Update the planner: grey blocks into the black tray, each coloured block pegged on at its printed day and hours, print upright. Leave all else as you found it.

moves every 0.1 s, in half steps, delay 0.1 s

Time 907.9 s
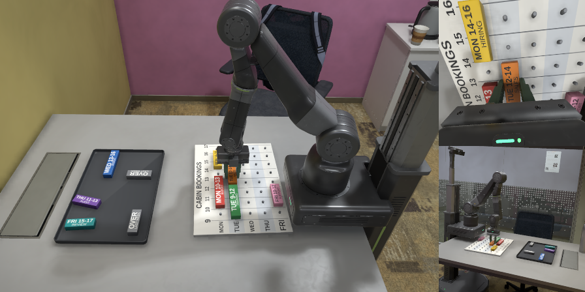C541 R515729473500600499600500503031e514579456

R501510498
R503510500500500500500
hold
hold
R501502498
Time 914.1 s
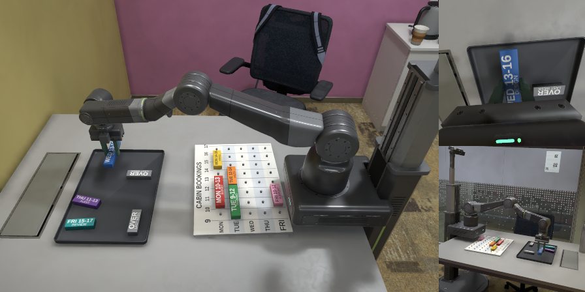C541 R406716493500600500600500499031e487624461

R614484498
R625496496498498499500
R628500496
R628500496
R628500496501498498500
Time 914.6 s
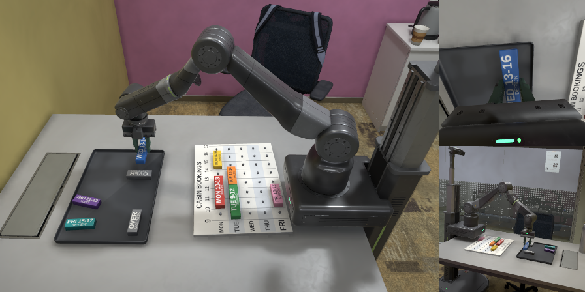C541 R439714492499600499600501500031e502595462

R627498497
R627498497
R627500497
R625500496
R625498496500498497500
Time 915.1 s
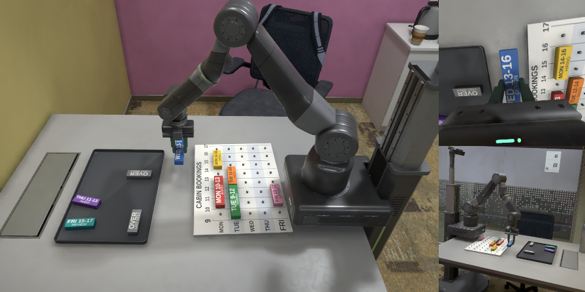C541 R473714492499600500600501501031e516579463

R627498497
R625498496500498500500
R625498496
R624500498
R621500498
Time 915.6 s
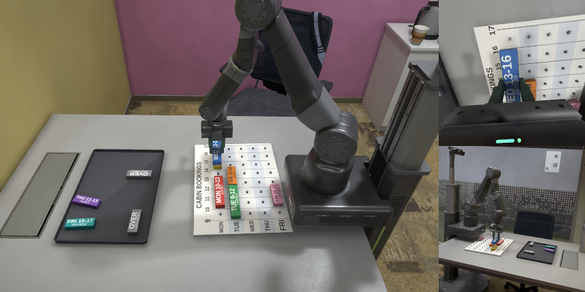C541 R508714491499600500600501503031e529569466

R607510497
R587526497
R554538498
R524542498
R507532498
